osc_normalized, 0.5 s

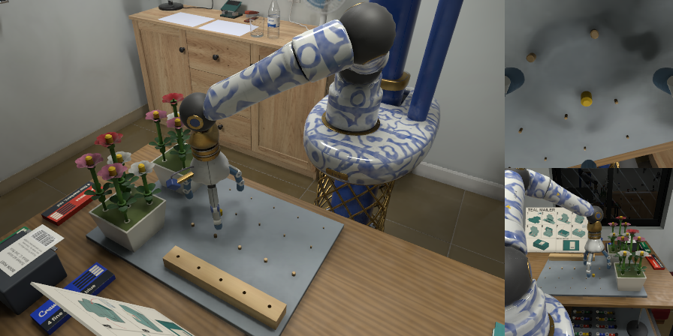R 468 -168 841, -11 0 -99, -75 -66 9, 126, tips 0 -71 147, 61 35 147, -62 36 147. Base. Camera 968 263 1426, -67 -44 -60, -54 84 -1

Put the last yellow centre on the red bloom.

[-0.036, 0.023, 0.008, 0.013, -0.150, 0.155, -0.27, 0.000, 0.065, 0.000, -0.107, -0.063, 0.000, 0.097, -0.058, 0.000, 0.000, 0.000, 0.000]
